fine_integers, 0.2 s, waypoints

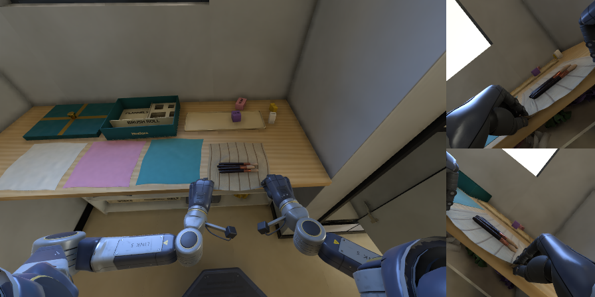R 425 -180 853, 57 8 -82, 81 11 57, 0, tips 15 42 126, 22 52 126, 3 49 127, -13 47 122, -27 49 110. L 425 28 853, 61 -9 -79, -78 11 -62, 0, tips 15 -42 125, 22 -53 126, 3 -49 126, -13 -47 122, -28 -49 109. Base. Camera 110 -5 1417, 67 -4 -74, -5 -100 0
42482,-18019,85315,17504,20156,6375,0,1505,4171,12563,2153,5182,12611,342,4943,12675,-1271,4658,12205,-2714,4868,10959,42533,2828,85269,-17199,19804,-6853,0,1524,-4209,12516,2204,-5288,12617,290,-4874,12611,-1282,-4727,12151,-2783,-4885,10936,0,0,0

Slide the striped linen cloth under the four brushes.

42876,-18071,85781,17612,20324,6099,0,1703,6320,11760,1990,3894,12111,424,4186,12269,-1271,4739,12206,-2705,4954,10959,42934,2895,85794,-17296,20087,-6652,19,1679,-6158,11769,2021,-4164,12218,446,-4166,12310,-1281,-4791,12149,-2772,-4950,10935,14,2,0
